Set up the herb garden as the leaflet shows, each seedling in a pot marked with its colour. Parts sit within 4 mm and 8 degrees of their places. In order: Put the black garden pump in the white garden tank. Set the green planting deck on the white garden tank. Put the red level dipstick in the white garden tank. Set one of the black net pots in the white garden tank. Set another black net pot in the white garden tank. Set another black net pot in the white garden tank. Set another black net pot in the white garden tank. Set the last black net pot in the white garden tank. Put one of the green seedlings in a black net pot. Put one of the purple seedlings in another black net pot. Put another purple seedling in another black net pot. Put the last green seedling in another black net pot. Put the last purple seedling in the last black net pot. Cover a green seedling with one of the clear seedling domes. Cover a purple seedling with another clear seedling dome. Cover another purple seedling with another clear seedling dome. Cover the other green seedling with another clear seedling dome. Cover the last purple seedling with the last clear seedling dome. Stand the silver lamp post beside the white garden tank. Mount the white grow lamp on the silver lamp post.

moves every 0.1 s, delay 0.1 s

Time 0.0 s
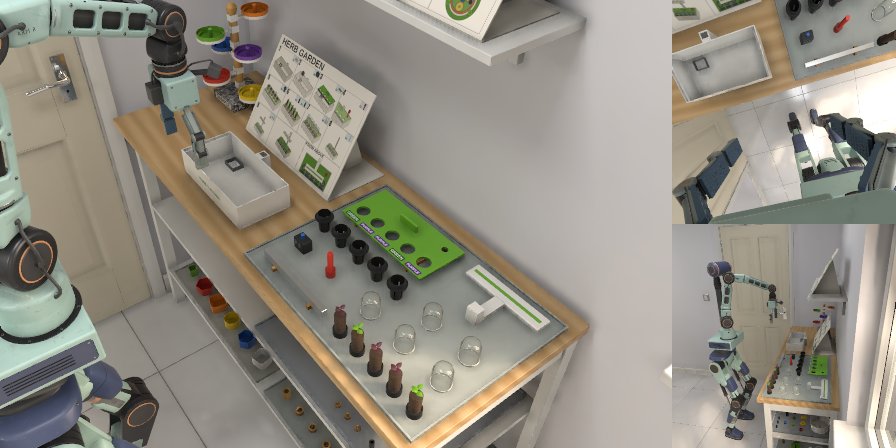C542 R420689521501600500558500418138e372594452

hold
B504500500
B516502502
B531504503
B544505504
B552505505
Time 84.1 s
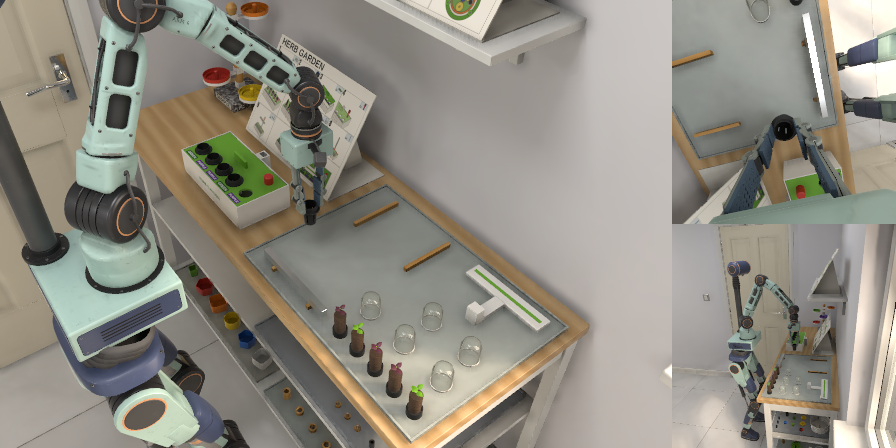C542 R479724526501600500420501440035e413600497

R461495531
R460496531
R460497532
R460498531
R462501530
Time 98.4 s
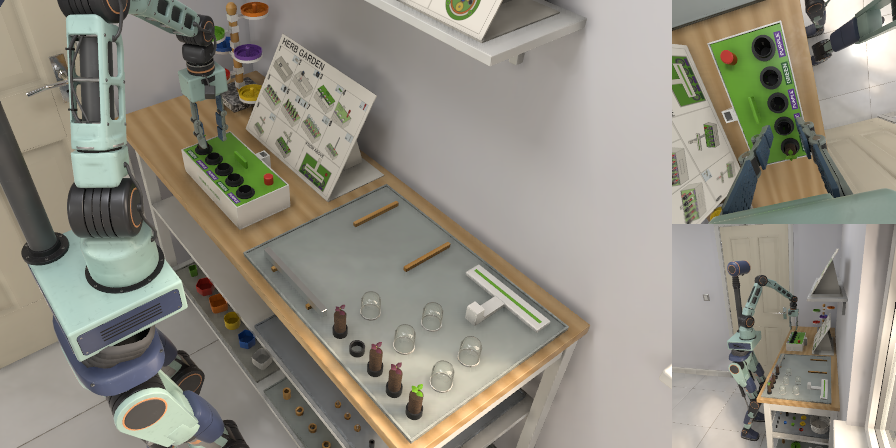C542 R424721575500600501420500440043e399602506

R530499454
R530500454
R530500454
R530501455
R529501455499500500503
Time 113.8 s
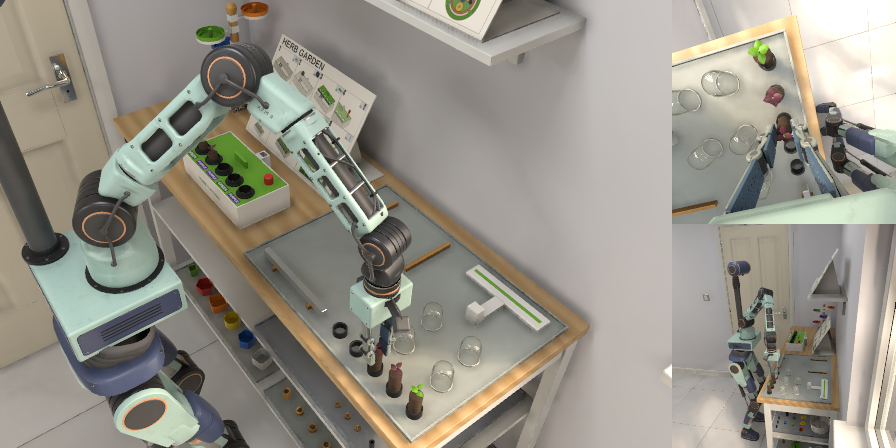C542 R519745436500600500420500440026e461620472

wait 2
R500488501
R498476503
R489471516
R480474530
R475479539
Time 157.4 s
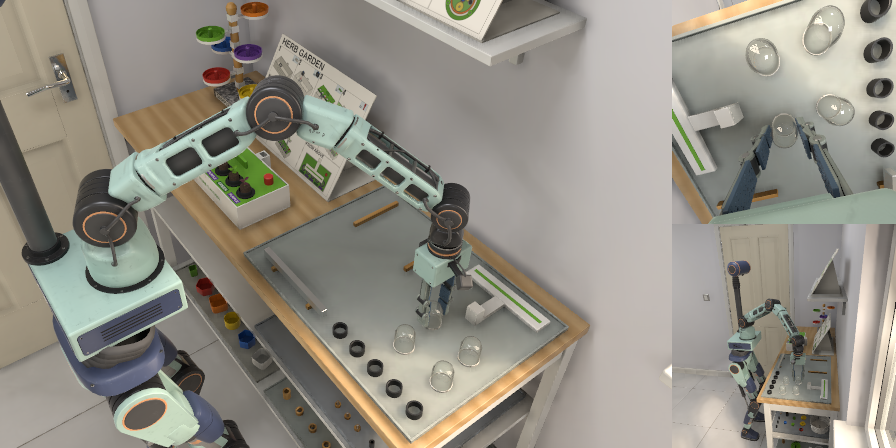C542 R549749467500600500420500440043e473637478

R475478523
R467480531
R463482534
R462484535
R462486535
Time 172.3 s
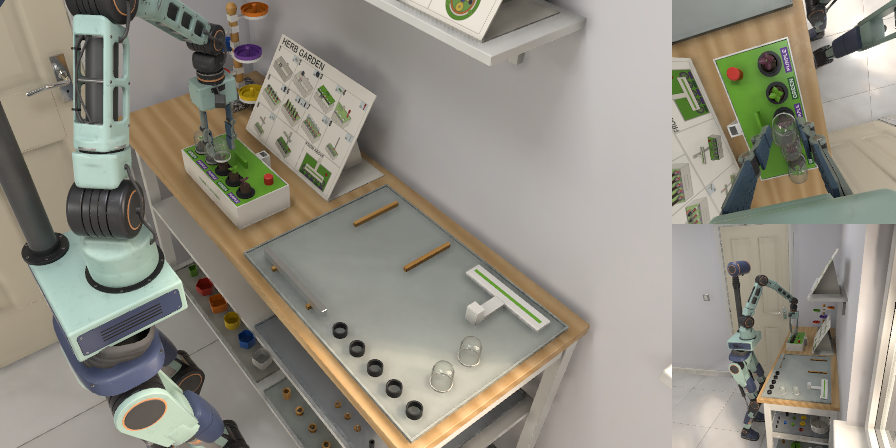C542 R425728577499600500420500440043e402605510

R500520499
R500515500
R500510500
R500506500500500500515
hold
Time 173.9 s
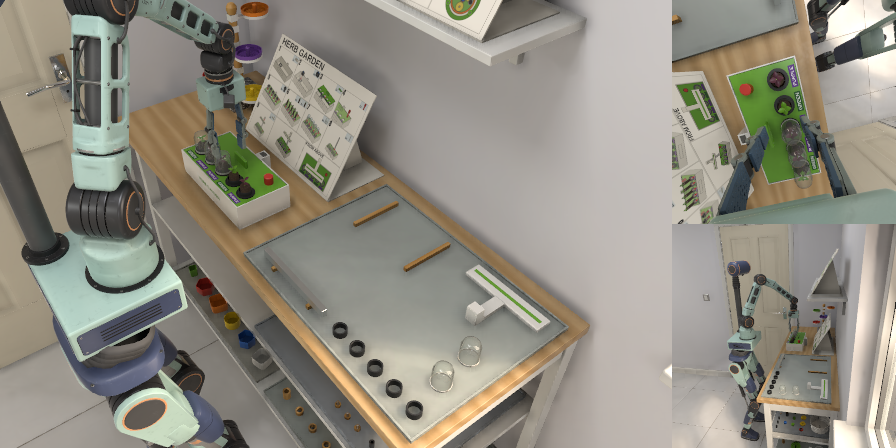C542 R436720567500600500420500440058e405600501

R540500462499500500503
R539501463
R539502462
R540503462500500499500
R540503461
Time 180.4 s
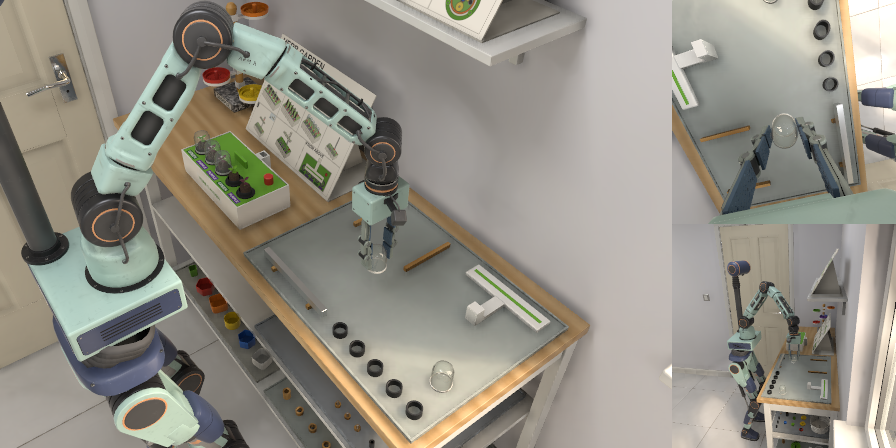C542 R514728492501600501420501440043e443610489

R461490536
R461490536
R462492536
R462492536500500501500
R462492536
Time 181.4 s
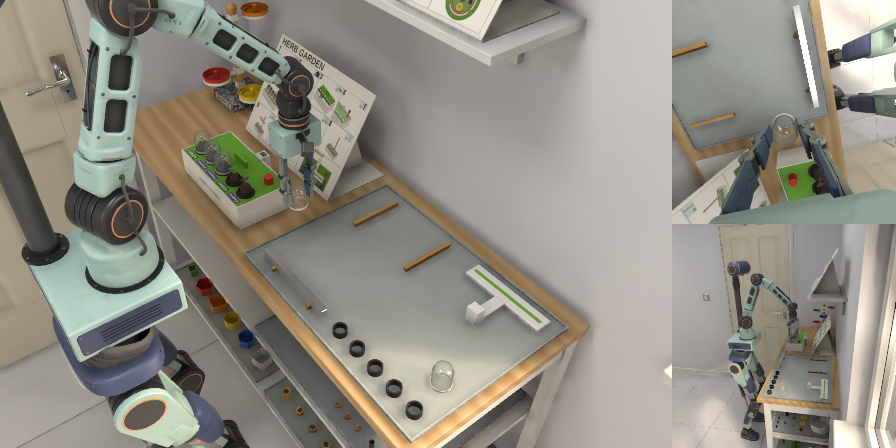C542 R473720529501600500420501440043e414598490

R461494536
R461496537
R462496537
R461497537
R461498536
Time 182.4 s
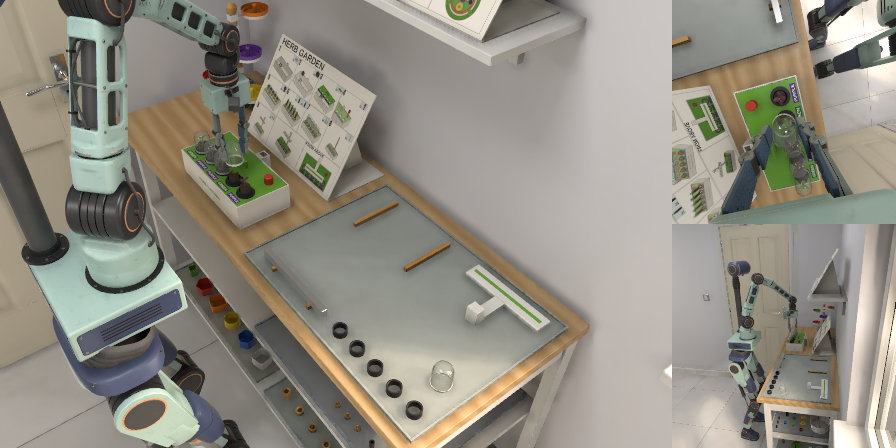C542 R434718565500600500420500440043e404599498

hold
hold
hold
hold
R501506501
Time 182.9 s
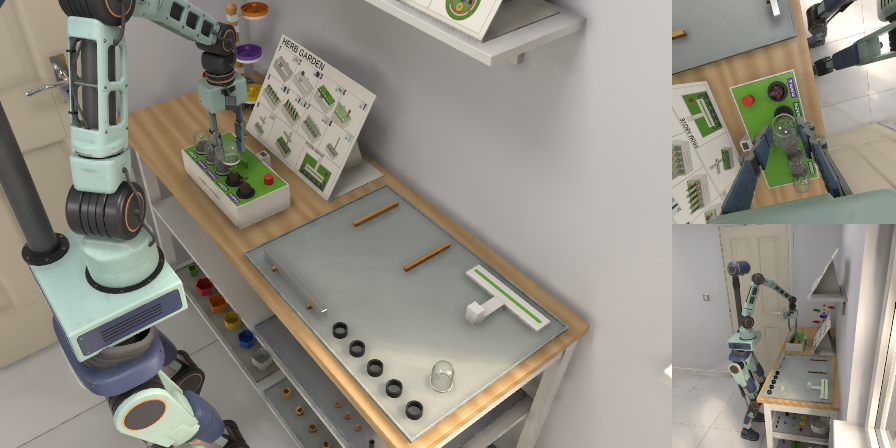C542 R434718565500600501420500440043e404599498

R501512501
R500515500
R500515500
R500518500
R500521500
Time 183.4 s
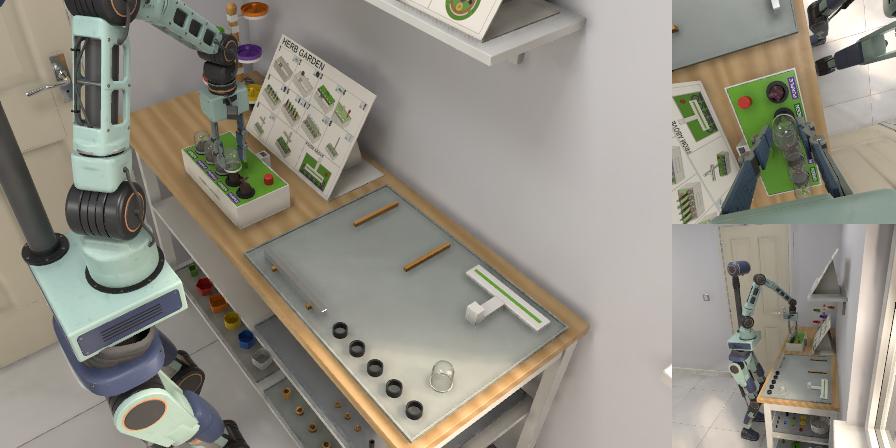C542 R434726565500600501420500440043e405602503

R500520500
R500515499
R500510500
R500506500500500500515
R500503500
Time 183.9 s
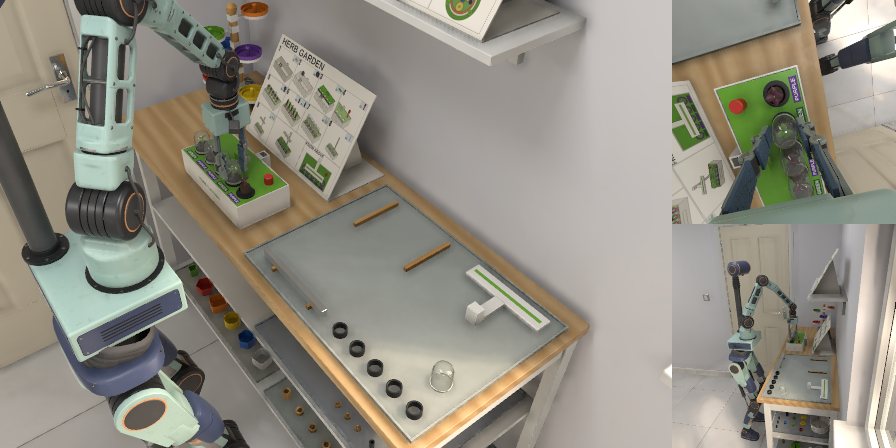C542 R434734565500600500420500440043e406604508

hold
hold
hold
hold
hold
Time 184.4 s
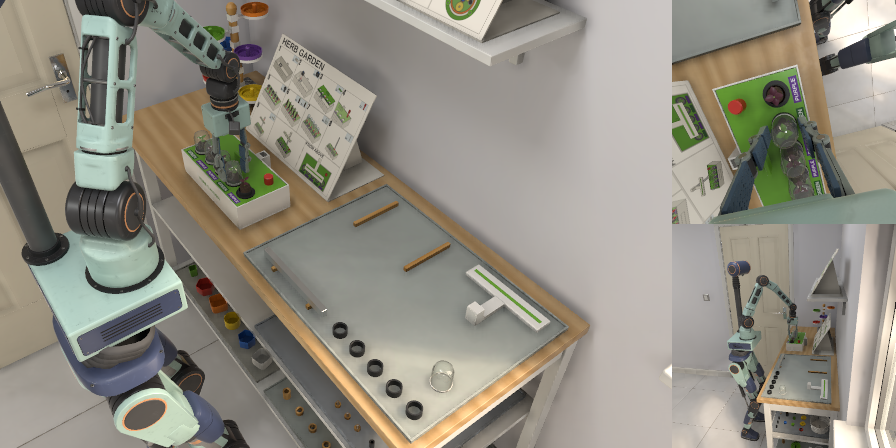C542 R434734565500600501420500440058e406604508

hold
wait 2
R500487500
R502475498
R508469490
R517470480
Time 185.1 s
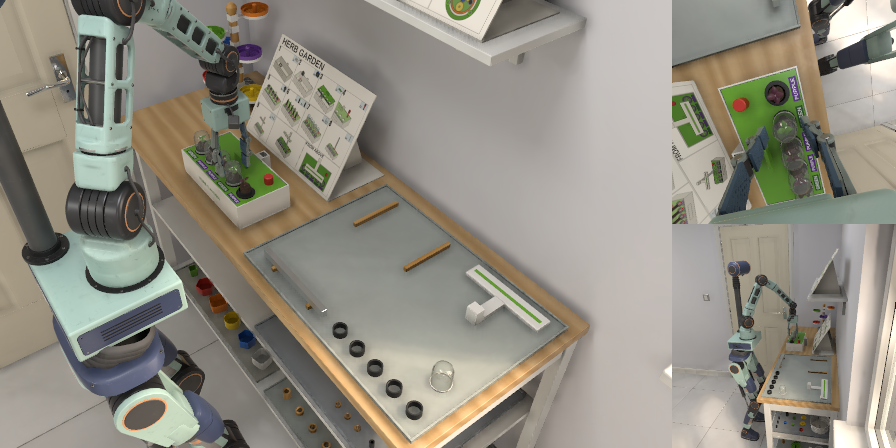C542 R435725563500600501420500440058e405601502

R526480469
R533492461
R535499458
R535500458500500500503
R535501458500500499503
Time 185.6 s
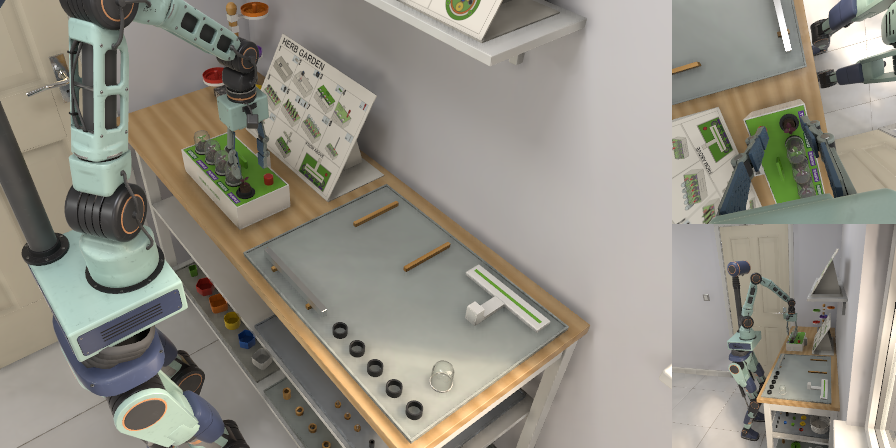C542 R451720545500600501420500440058e408597489

R535503459
R536504458
R536503458499500500500
R535504458
R535505458
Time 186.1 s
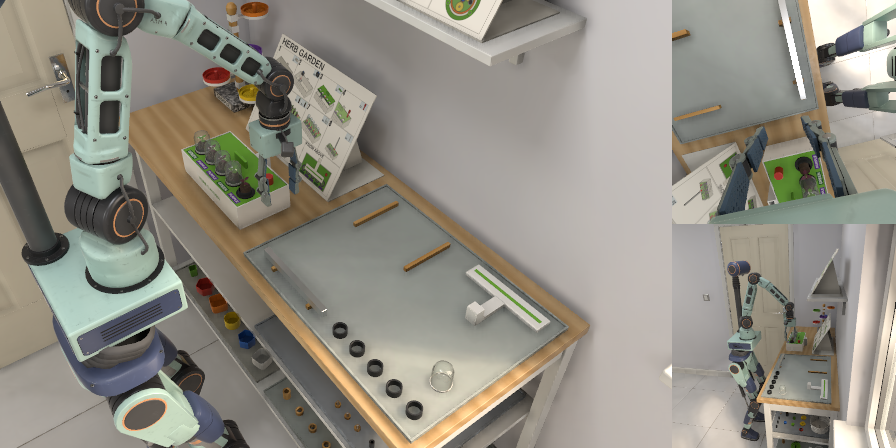C542 R473722520500600501420500440061e414597486

R535505458
R536505458
R535505459
R535505459
R535506458
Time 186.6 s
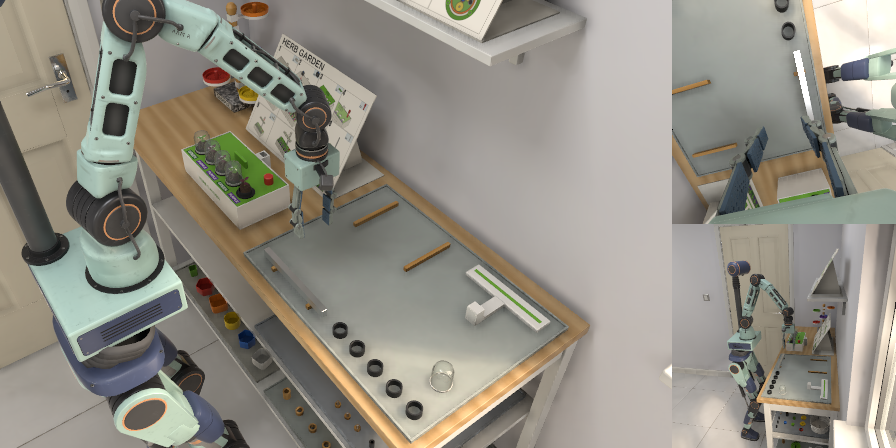C542 R490724499499600501420500440061e425600486

R535506458
R535506458
R535507458
R535507459
R535507458
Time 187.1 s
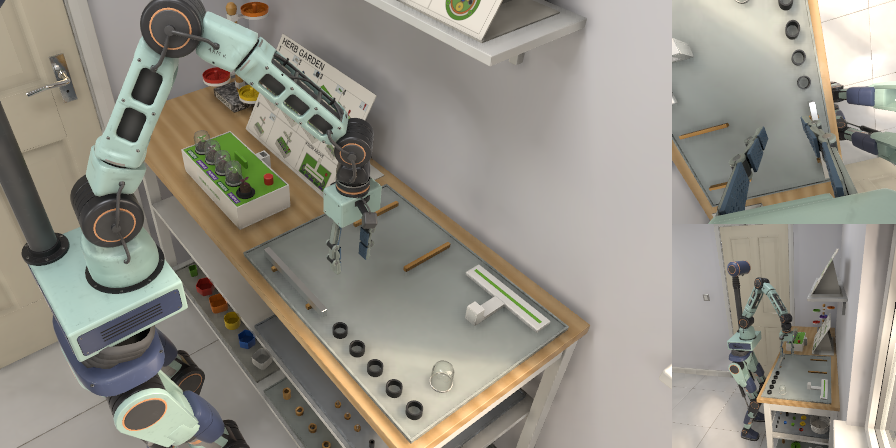C542 R512728474499600501420500440061e442607483

R535507458
R535508458
R535508460
R535508459
R534509459
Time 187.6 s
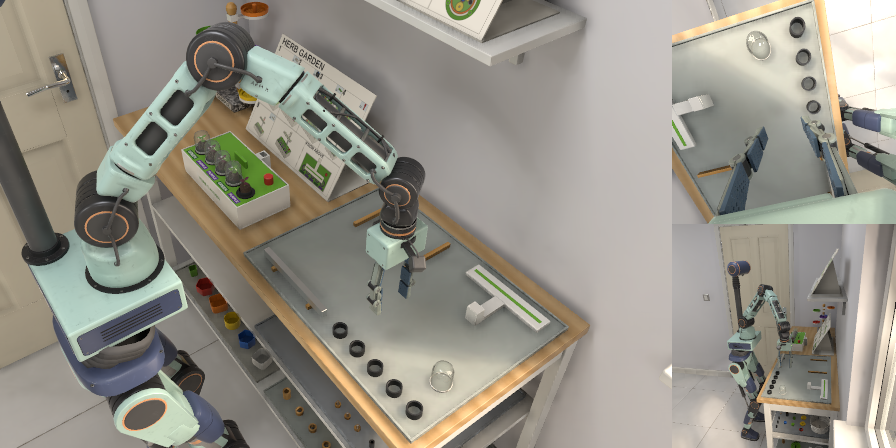C542 R531732451499600500420499440061e460619474

R535509459
R534510460
R531510463
R523508472
R516505482
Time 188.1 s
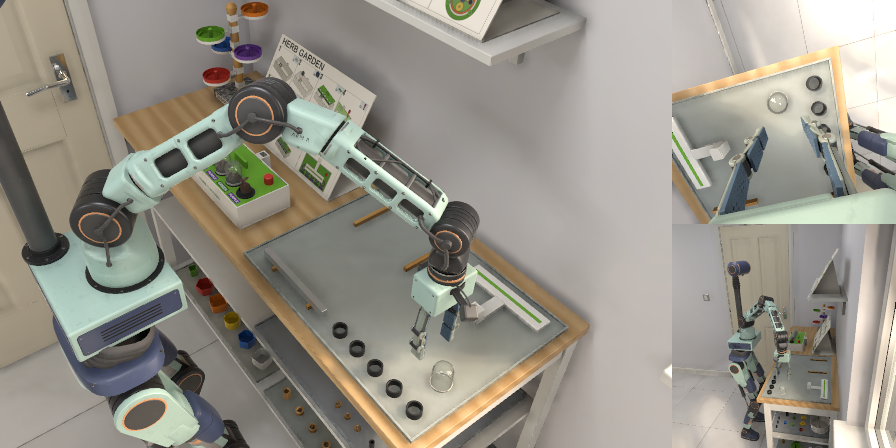C542 R549737431499600500420499440061e473637462

R508502492
hold
R500500500
hold
R500501500
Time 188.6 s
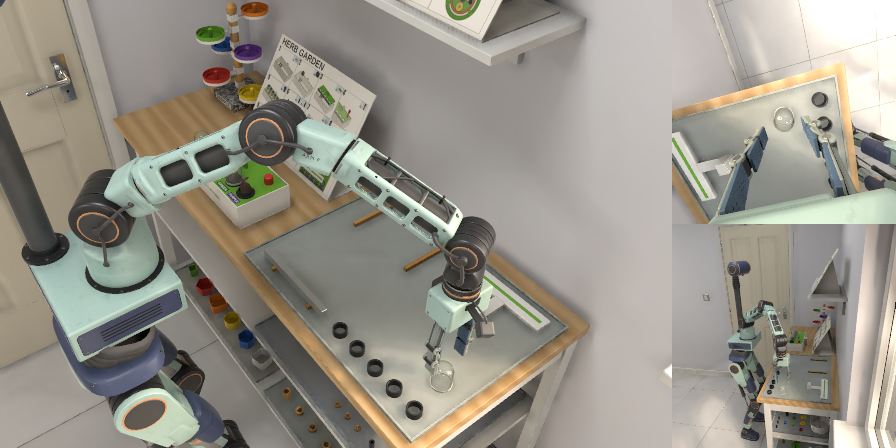C542 R551738429500600500420500440061e475639460

R501508500
R501516500
R500523500
R499524500
R499520500
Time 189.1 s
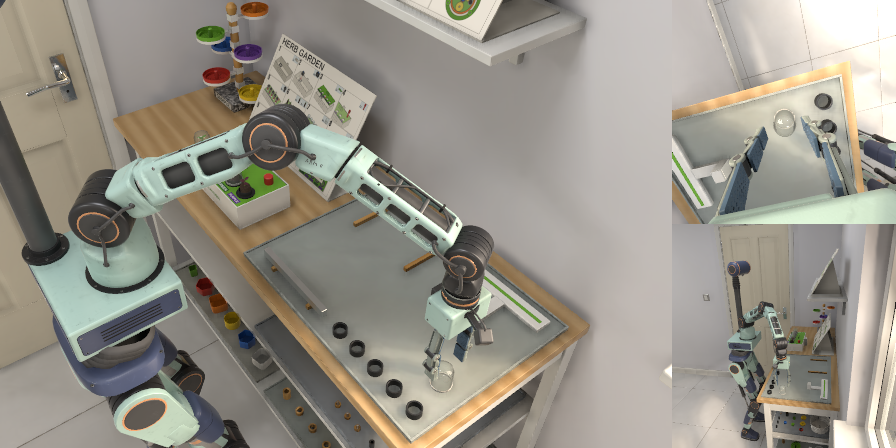C542 R551746429500600500420500440061e477643460

R500514500
R500509500
R500506500
hold
hold
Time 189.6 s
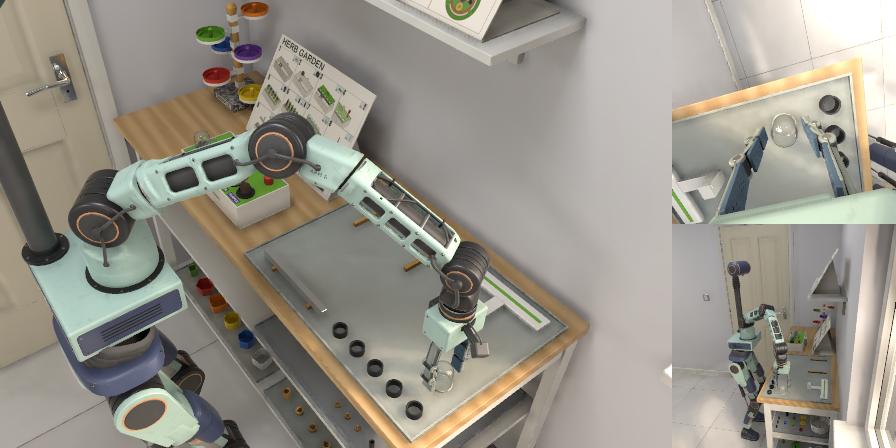C542 R551752429500600500420500440061e478645459

R500500500500500499480
hold
hold
hold
hold
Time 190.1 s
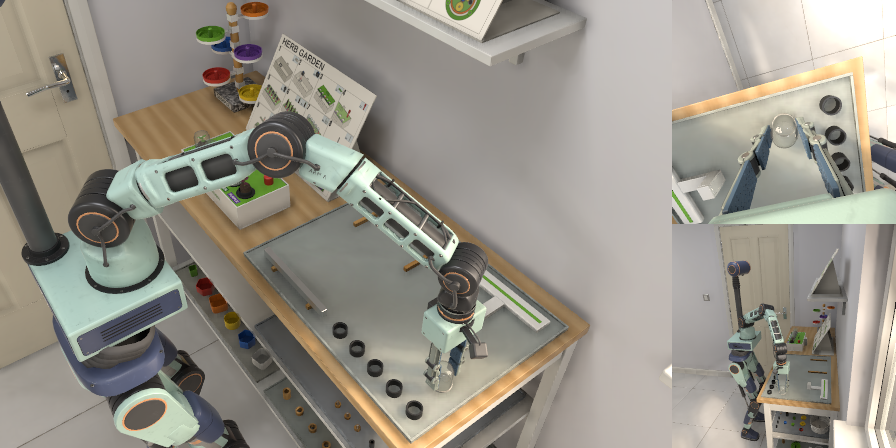C542 R551752429501600500420501440043e477644459

hold
R498489503500500501500
R493479508
R484475519e486473519
R474477530
R470480536
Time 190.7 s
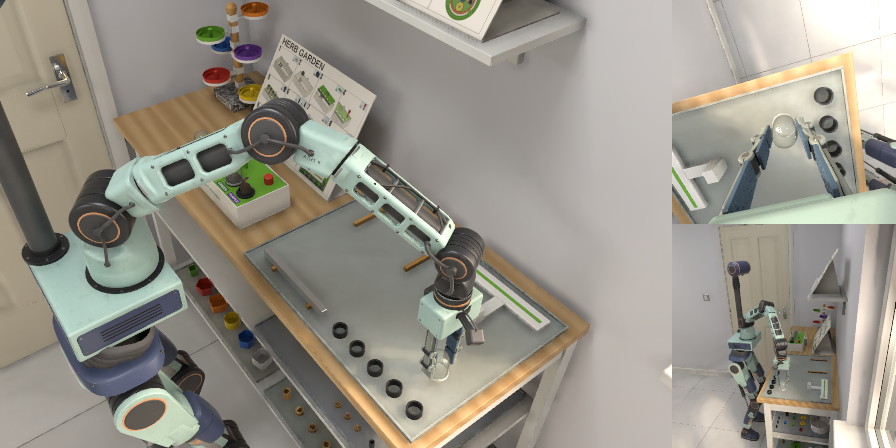C542 R544742437500600500420500440043e471633467

R467483538
R467485538
R467486539
R466486540
R466487539
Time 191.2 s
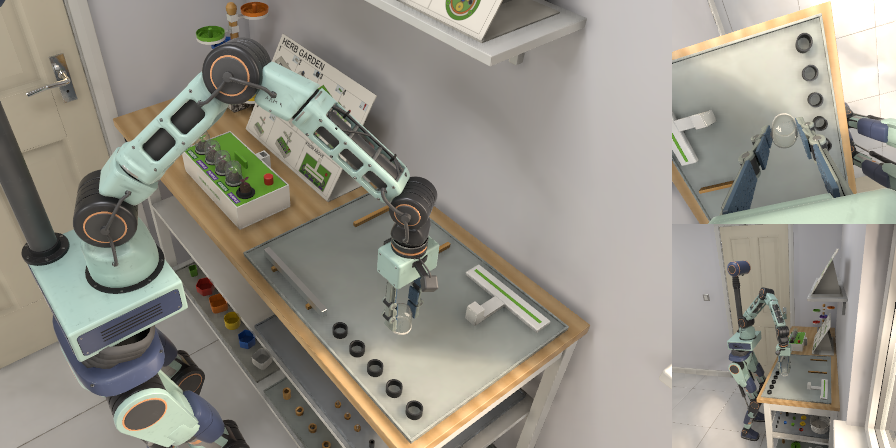C542 R525734458501600500420501440043e455616479

R467488539
R467489539
R467489540
R466489540
R466490540
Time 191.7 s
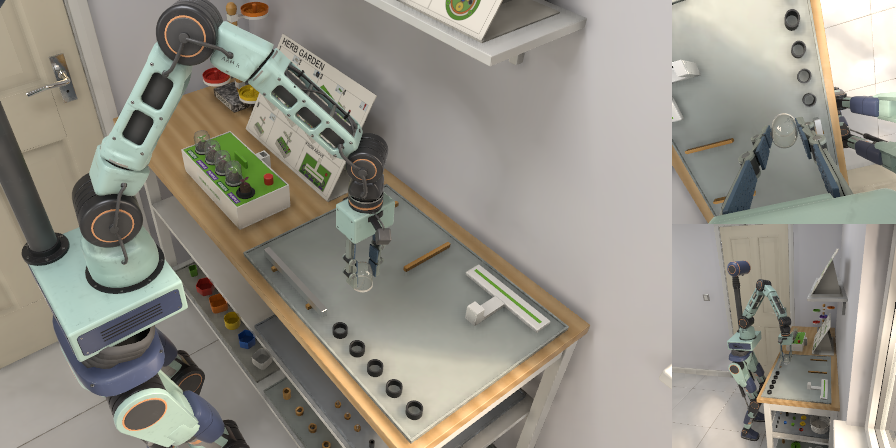C542 R509728478501600500420500440043e437605485

R467491539
R467491539
R466491540
R465491541
R466492540
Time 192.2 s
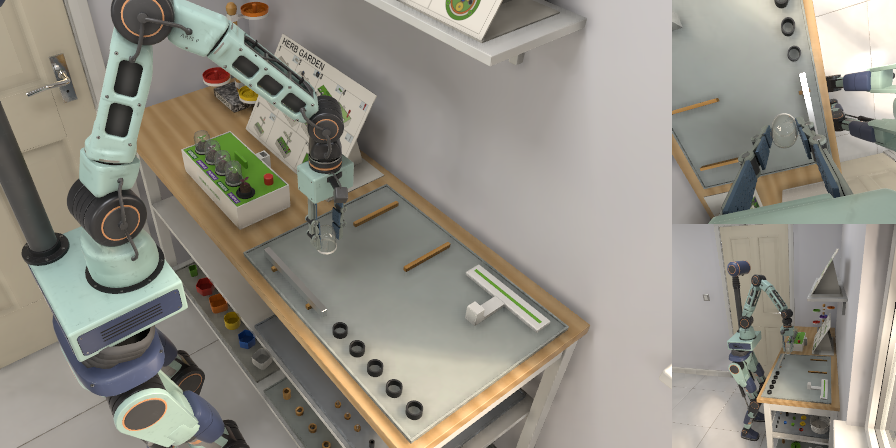C542 R488723502501600500420500440043e420599485

R467492539
R467493540
R465494540
R466494540500500501500
R467494540
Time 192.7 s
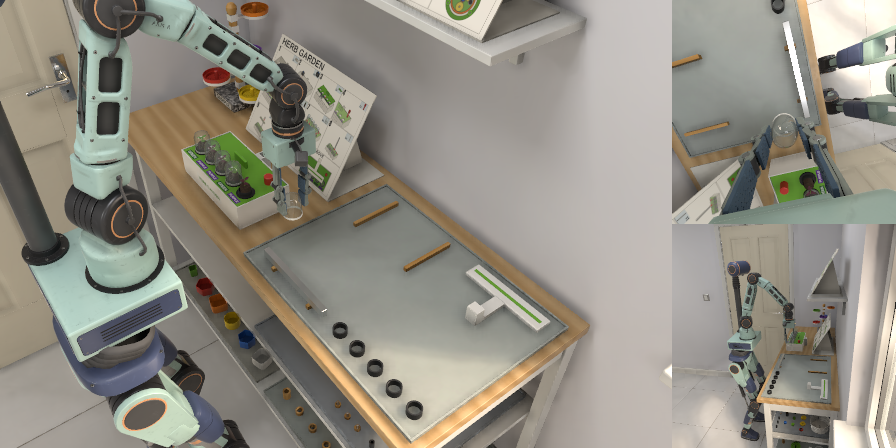C542 R470719521500600500420500440043e411596484

R467496540
R466497540
R466498540
R467500538
R470501536
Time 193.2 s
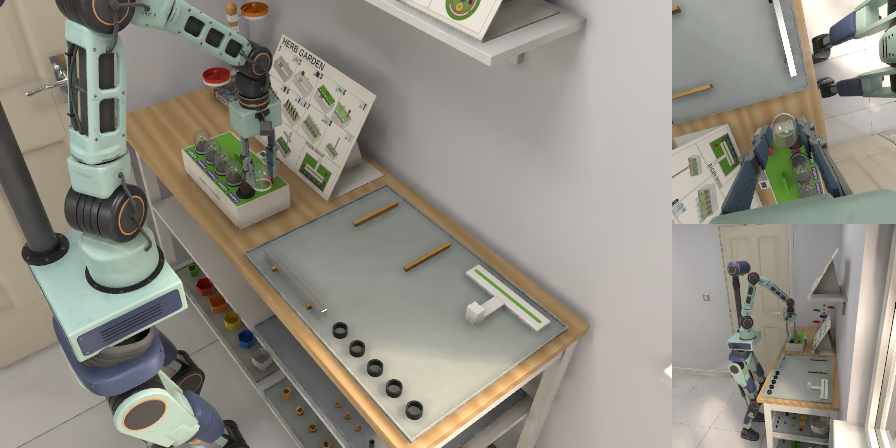C542 R452717543500600500420500440043e407597489

R477502528
R485503518
R493502509
R498501503
hold
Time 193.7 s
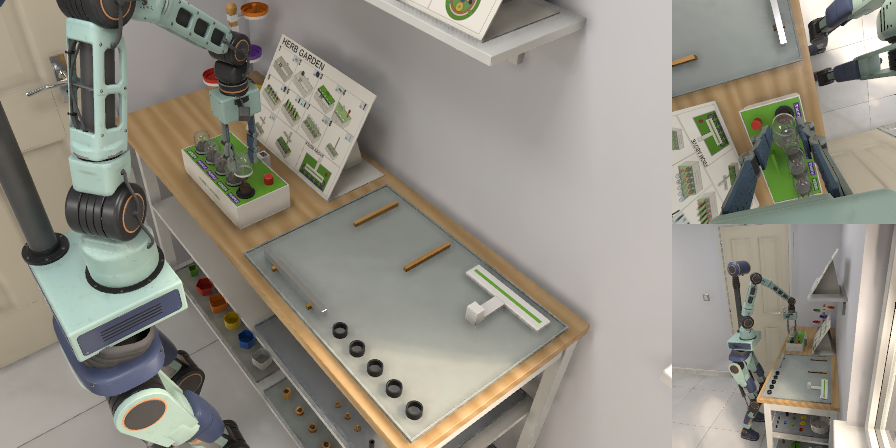C542 R442718554500600500420500440043e406598493

hold
R500506499
R500512498
R500515499
R500515500
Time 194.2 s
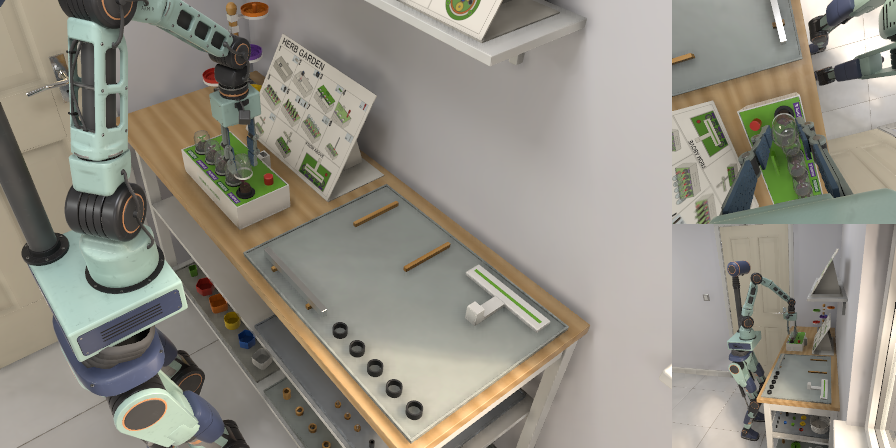C542 R442722554500600500420500440043e406598495

R500518500
R500521499
R500519499
R500515500
R500510500
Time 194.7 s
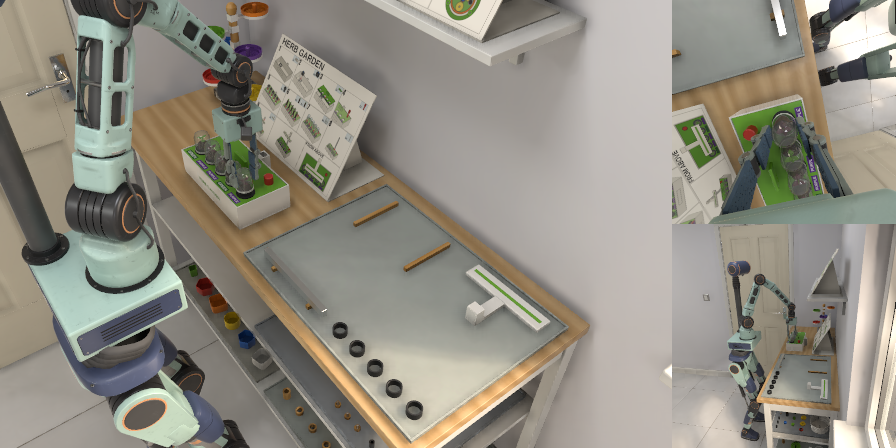C542 R442732553499600500420500440043e409601501

R500506500500500500515
R500503500
hold
hold
hold
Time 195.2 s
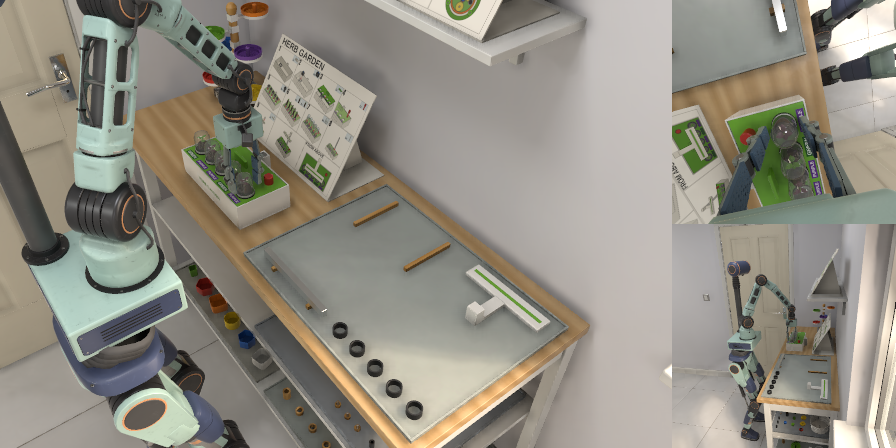C542 R442734554499600500420500440058e409602503

hold
R500488500
R501476499500500500497
R504469492503500502500
R509470483507500505492
